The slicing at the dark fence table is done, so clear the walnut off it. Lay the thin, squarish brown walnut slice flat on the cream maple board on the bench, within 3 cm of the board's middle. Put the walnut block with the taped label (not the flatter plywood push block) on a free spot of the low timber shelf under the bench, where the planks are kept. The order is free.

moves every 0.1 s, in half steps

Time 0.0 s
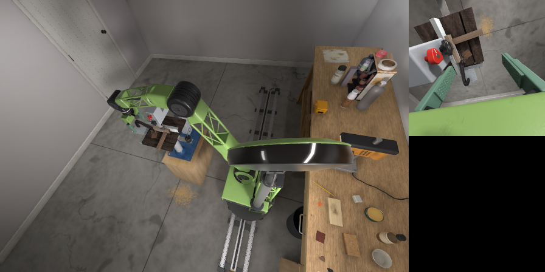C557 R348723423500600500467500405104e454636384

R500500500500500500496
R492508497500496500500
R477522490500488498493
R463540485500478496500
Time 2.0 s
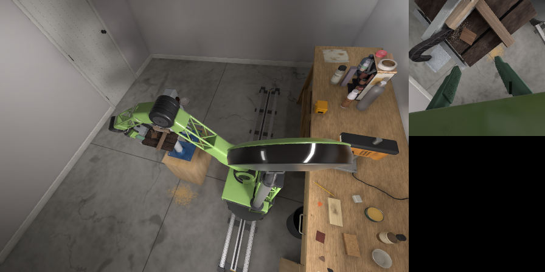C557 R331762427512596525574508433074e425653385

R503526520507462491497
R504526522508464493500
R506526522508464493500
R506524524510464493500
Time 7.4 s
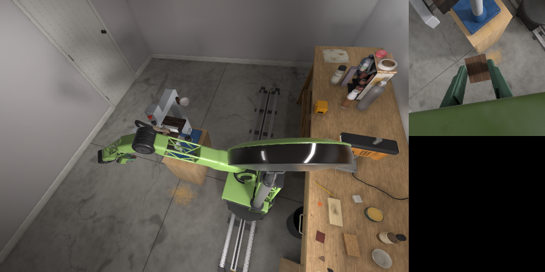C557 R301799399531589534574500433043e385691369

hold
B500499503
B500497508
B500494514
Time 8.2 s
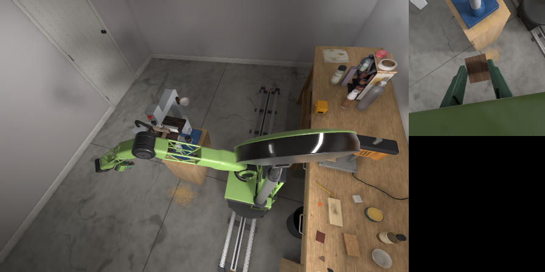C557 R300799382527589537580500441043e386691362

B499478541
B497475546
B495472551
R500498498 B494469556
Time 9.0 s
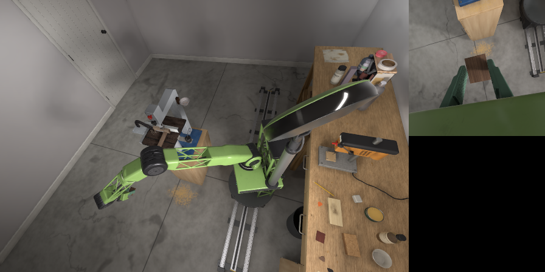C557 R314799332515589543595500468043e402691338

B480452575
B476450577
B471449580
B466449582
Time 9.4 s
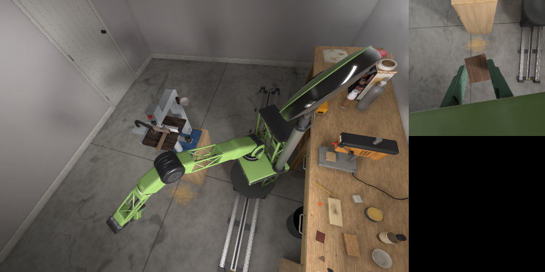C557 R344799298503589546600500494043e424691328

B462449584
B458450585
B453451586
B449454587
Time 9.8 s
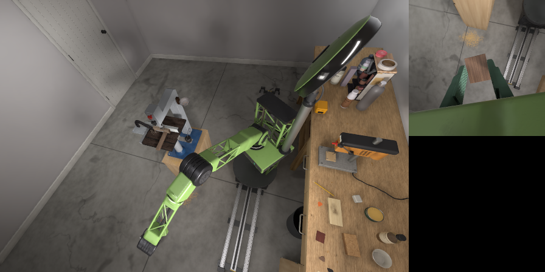C557 R389799274491589545598500519043e458691323

B446457587
B445460587
B443464587
B441470586
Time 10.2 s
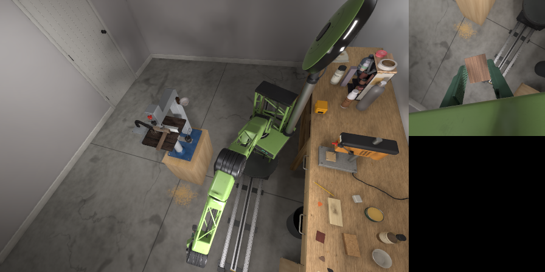C557 R447799261480589541590500544043e500691327

B440475584
B442478582
B444482580
B446488578
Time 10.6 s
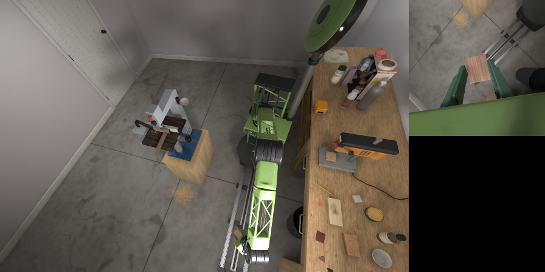C557 R509799261471589535576500564043e544691338

B448492576
B451494572
B455497568
B459501565
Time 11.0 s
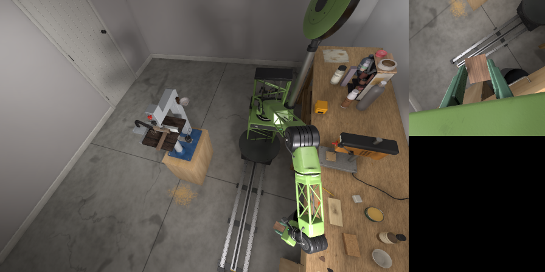C557 R566799269464589528561500579043e584691353

B463502562
B467503557
B471504552
B475505547
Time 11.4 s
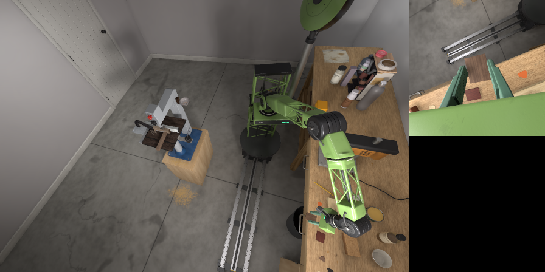C557 R611799281459589522547500588043e616691368

B479505543
B482505537
B485504532
B488504526
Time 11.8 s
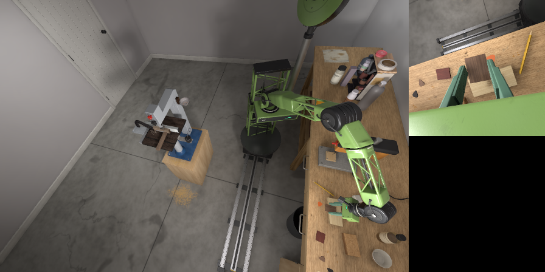C557 R639799292457589517537500593043e636691379

B491504521
B493502515
B496501510
hold
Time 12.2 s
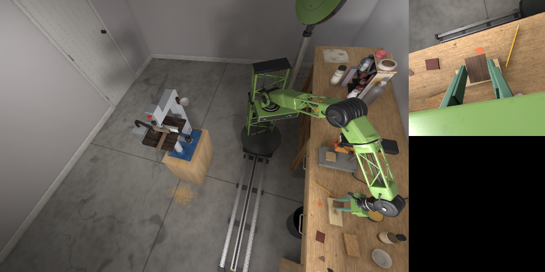C557 R649799296457589515534500594043e644691384

hold
hold
hold
hold
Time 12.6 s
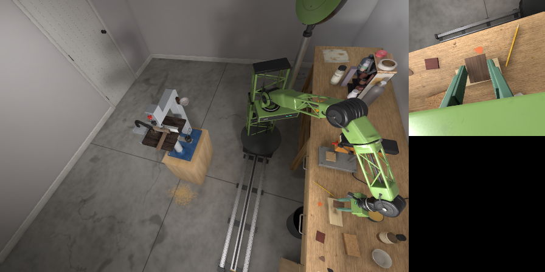C557 R649799296457589516534500594043e644691384

R506506496500506500500
R514514490500512500500
R521524482500516500500
R523528480500520500500
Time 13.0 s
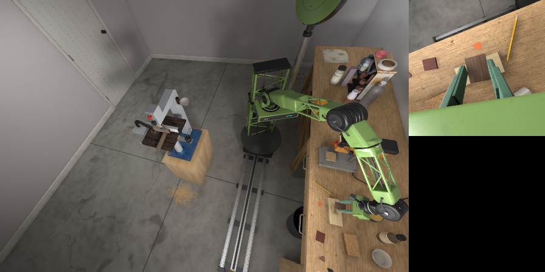C557 R653802293459589519542500591043e646695381

R526528479500522500500
R525526481500522500500
R520520485500516500500
R512514489500510500500
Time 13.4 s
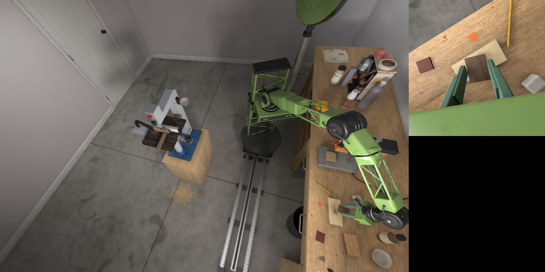C557 R657807289461589525554500584043e648705375

R506506494
R501504498500502500500
R499502502
hold
R500502500
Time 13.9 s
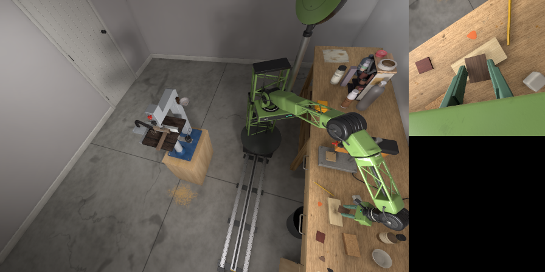C557 R658808289462589526556500583043e648707374

R493518502
R485538506
R480554508
R480560508
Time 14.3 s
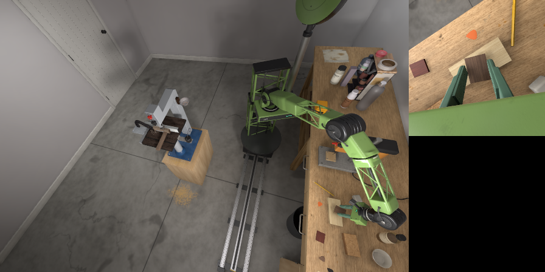C557 R655815290462589526556500583043e647709373

R487554506
R495540503
R499520502
hold
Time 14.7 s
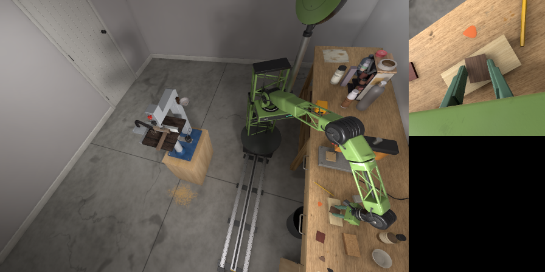C557 R653824291462589526556500583043e647711371

R500502500
hold
R500502500500500500510
R500502500500500500508
hold
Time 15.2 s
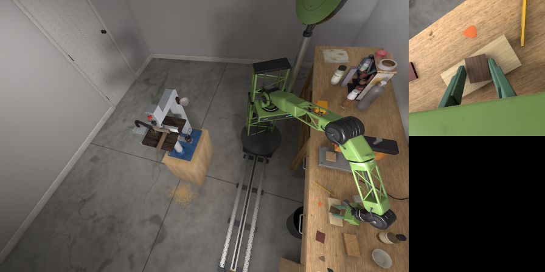C557 R653824291462589526556500583051e647712371

hold
R500496500500500500505
R500478500
R500456500500500500514
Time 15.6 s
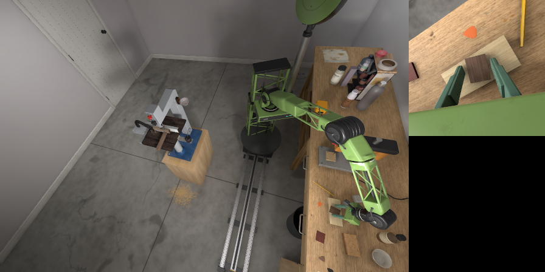C557 R653823291462589526556500583055e647711372

R496430499500502500500
R492410499502504501514
R487398500503506503500
R485394499503508505517
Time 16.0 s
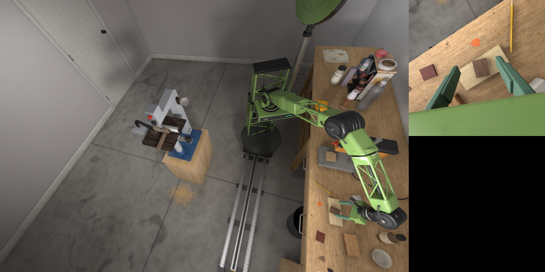C557 R652807291462588527557500582077e645703375

R483392501503510505500
R483392501503510503515
R485402501505510504500
R485414501505508504506
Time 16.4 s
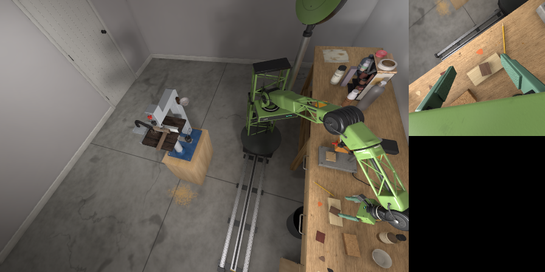C557 R648781291461587532563500577099e642697378

R487436500503506503500
R492456499501504503500
R498480499
R500494500
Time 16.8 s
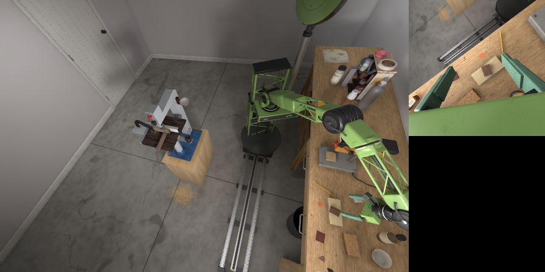C557 R647771291461586534566500575103e640696379

hold
hold
B501499498
B505498493
B510496485
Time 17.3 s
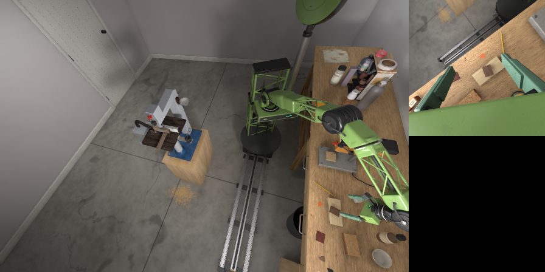C557 R646771291461586534566500575103e639696378

B516494476
B521492468
B527490460
B533489453
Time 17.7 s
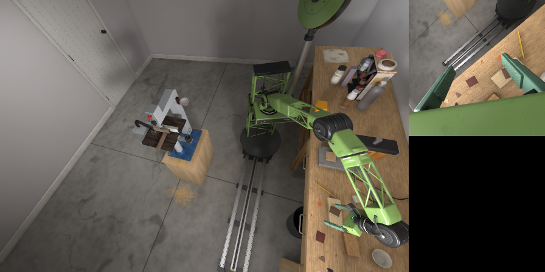C557 R619771278464586538573500569103e622696366

B539489447
B544489441
B549489435
B555490430
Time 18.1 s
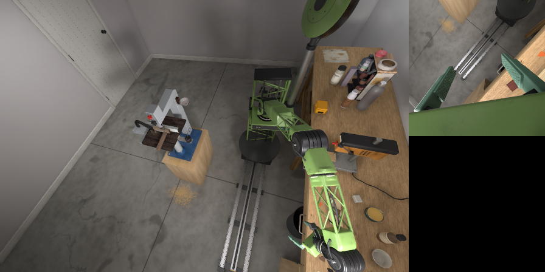C557 R571771260472586543584500555103e588696346

B560493425
B564496422
B567500419
B569504417
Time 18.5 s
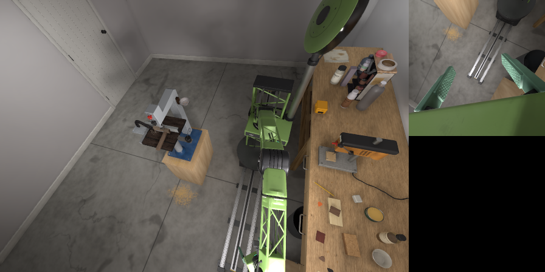C557 R506771245482586549594500534103e543696325

B570508416
B570513416
B569517416
B566520418
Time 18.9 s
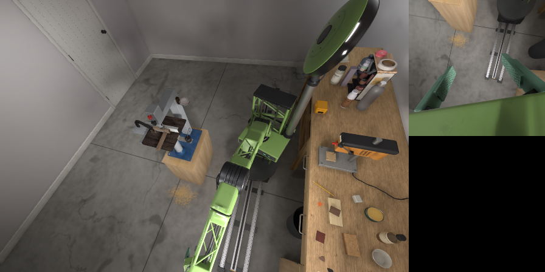C557 R440771243495586551600500509103e496696311

B562524420
B557527423
B552528426
B546528430
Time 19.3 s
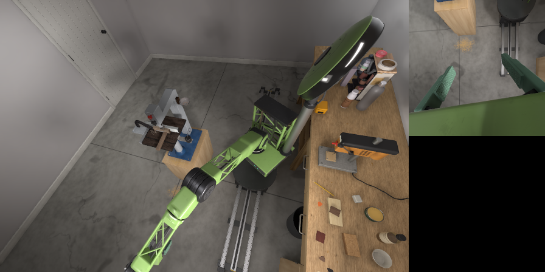C557 R387771253507586551599500486103e457696306

B540527436
B535526442
B530525448
B524523454
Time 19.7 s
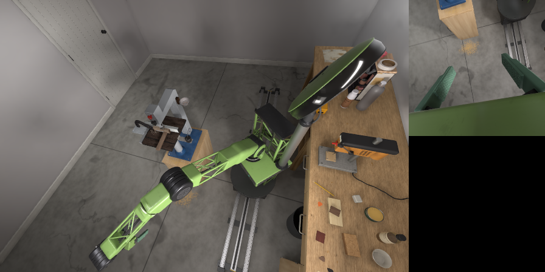C557 R353771269516586549595500469103e431696309

B519519462
B515515470
B510511477
B506507485
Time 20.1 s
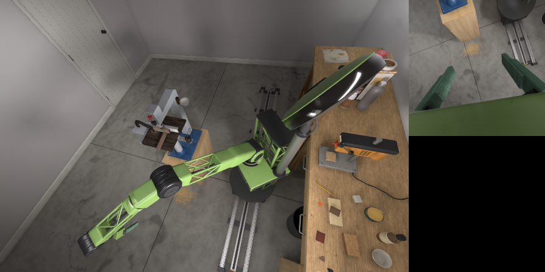C557 R337771280521586547592500460103e419696312

B503503494
B502503496
B504506491
B508510482
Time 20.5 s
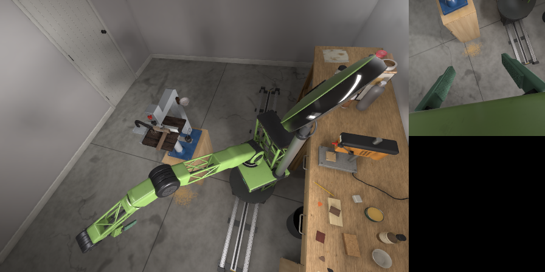C557 R334771282522586547591500458103e417696313

B512515474
B515520467
B519525461
B521530454
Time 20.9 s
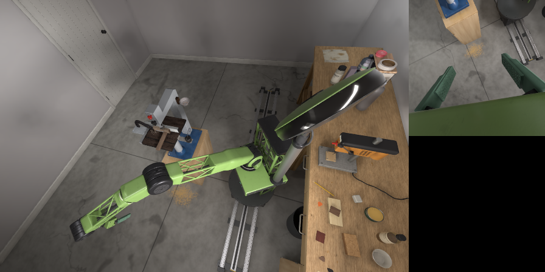C557 R321771294526586545586500450103e406696317

B523535447
B524540442
B525546437
B525551433
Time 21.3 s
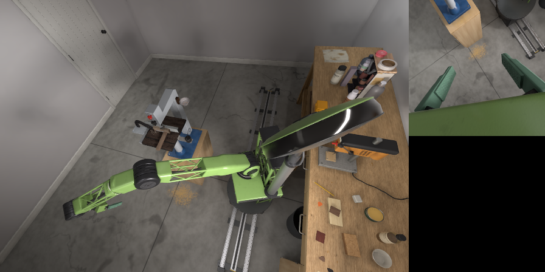C557 R303771315533586540577500436103e390696323

B524556429
B522560425
B520563423
B517566421
